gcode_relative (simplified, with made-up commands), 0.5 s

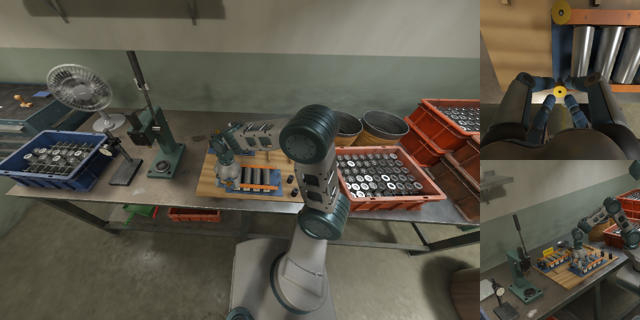R 408 252 903, 0 0 -100, -70 -72 0, 31, tips 0 -25 157, 25 0 157, 0 25 157, -25 0 158. Base. Head 4 50. Camera 16 169 1543, 64 5 -77, 8 -100 0

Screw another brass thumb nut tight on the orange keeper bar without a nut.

G91 G1 X0.1 Y0.0 Z-1.1 A0.0 B0.0 C-14.1 S20.6
M100 (thumb) 0.0 5.1 0.0
M100 (index) -4.4 0.0 0.0
M100 (middle) 0.0 -4.6 -0.3
M100 (ring) 5.8 0.0 0.0
